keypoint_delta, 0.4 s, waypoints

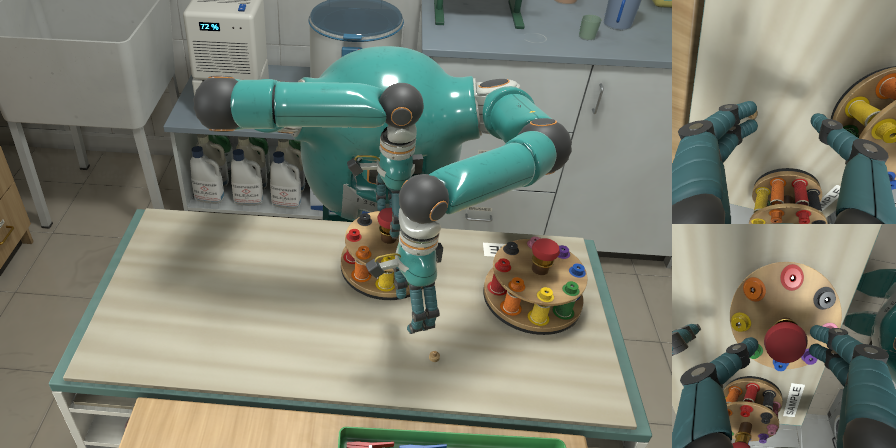R 109 781 923, 0 100 0, -11 0 99, 57, tips 0 -38 145, 12 36 146, -12 36 146. L 132 831 746, 0 100 0, -30 0 96, 60, tips 0 39 145, 12 -38 146, -12 -38 146. Base. Camera 920, 1 65 76, 100 -1 0

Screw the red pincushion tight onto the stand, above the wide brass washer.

R501500502559500530441500467t500499500i500501500m500500500 L500500500499500505502500496t500500500i500500500m500500500 B500500500
